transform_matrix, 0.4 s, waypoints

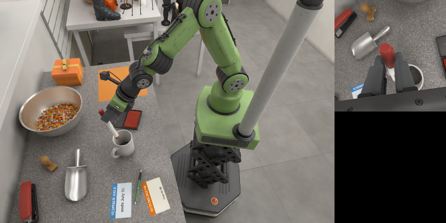R 460 243 229, 59 19 -79, 0 -97 -23, 18. Camera 176 673 834, 9 -62 -78, -99 -16 0
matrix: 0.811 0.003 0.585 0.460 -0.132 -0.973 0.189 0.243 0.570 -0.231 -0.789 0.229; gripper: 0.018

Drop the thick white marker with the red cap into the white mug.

matrix: 0.786 0.042 0.617 0.472 -0.020 -0.995 0.094 0.236 0.618 -0.086 -0.781 0.221; gripper: 0.009
